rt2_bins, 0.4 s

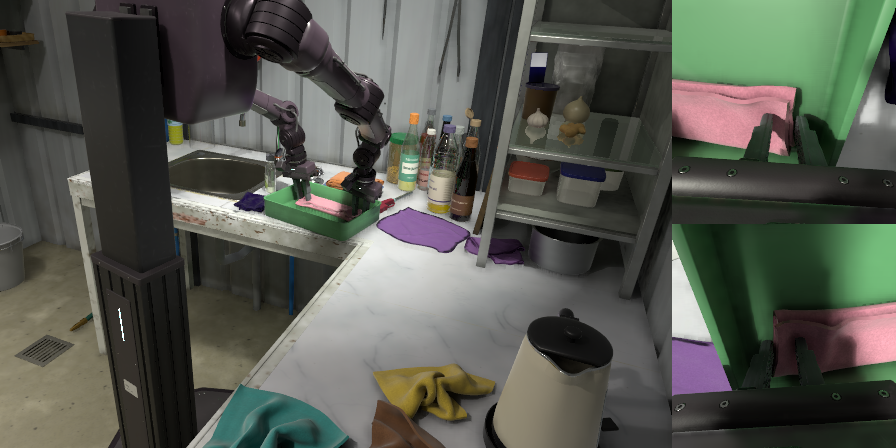R 606 -110 30, 15 14 -98, -2 99 14, 24. L 606 108 31, 15 -14 -98, 3 99 -14, 24. Camera -683 -862 676, 76 50 -42, 56 -83 5

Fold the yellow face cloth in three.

0 127 128 129 128 128 128 200 128 128 128 128 128 128 199
